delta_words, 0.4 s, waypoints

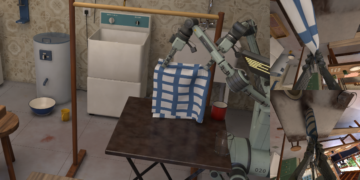R 394 584 1578, -59 77 -24, -15 -40 -91, 4. L 184 585 1594, -41 90 14, -17 7 -98, 4. Camera 1664, 2 42 91, 100 -6 0

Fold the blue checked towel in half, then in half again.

R up 10 away 1 tipaway 1 tipleft 1 open 1 L right 1 up 11 away 2 tipaway 2 open 2
